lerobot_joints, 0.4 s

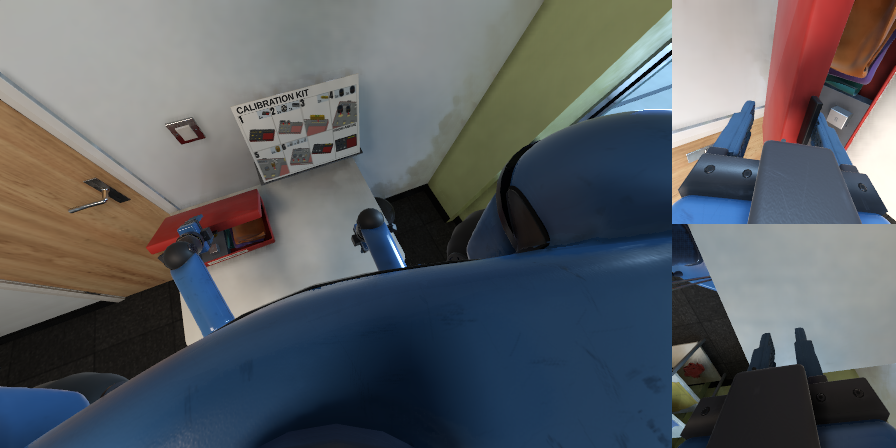R joints 1 -20 113 0 -93 -91, 310 -221 105, 0 0 -100, 100 0 0, 28. L joints 13 -6 107 11 -57 -105, 549 287 203, 71 0 -71, -71 0 -71, 70. Torso joints 839. Base. Head -22 66. Camera 85 -22 942, 38 -15 -91, -37 -93 0
{"right_j1.pos": 1.4, "right_j2.pos": -19.9, "right_j3.pos": 112.7, "right_j4.pos": -0.1, "right_j5.pos": -93.0, "right_j6.pos": -91.4, "right_grip.pos": 30, "left_j1.pos": 12.8, "left_j2.pos": -5.8, "left_j3.pos": 106.6, "left_j4.pos": 10.6, "left_j5.pos": -57.1, "left_j6.pos": -105.0, "left_grip.pos": 74, "t1.pos": 839.3, "forward.pos": 0.0, "left.pos": 0.0, "turn_left.pos": 0.0, "pan.pos": -22.0, "tilt.pos": 66.0}

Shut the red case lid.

{"right_j1.pos": 1.4, "right_j2.pos": -19.8, "right_j3.pos": 112.6, "right_j4.pos": -0.1, "right_j5.pos": -93.0, "right_j6.pos": -91.4, "right_grip.pos": 30, "left_j1.pos": 13.5, "left_j2.pos": -8.5, "left_j3.pos": 103.9, "left_j4.pos": 12.0, "left_j5.pos": -51.9, "left_j6.pos": -107.1, "left_grip.pos": 74, "t1.pos": 839.4, "forward.pos": 0.0, "left.pos": -0.1, "turn_left.pos": 0.0, "pan.pos": -22.0, "tilt.pos": 66.0}
